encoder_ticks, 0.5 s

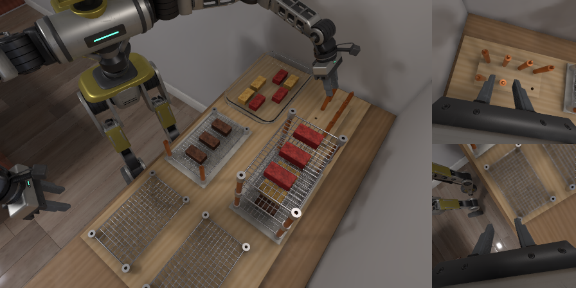R joints 115 69 -113 100 -64 79 -61, 428 -301 205, 1 34 -94, 100 -4 0, 42. L joints 89 76 -96 69 -94 54 14, 521 594 141, 47 16 -87, 31 -95 0, 36. Torso joints 394. Base. Camera 840 -101 828, -44 28 -85, 56 83 -1
3359,2836,763,3187,1320,2950,1358,42,3066,2912,951,2833,974,2666,2203,36,394,0,0,2048

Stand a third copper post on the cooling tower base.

3358,2836,763,3187,1319,2951,1358,42,3025,2897,944,2812,983,2616,2204,36,394,0,0,2048
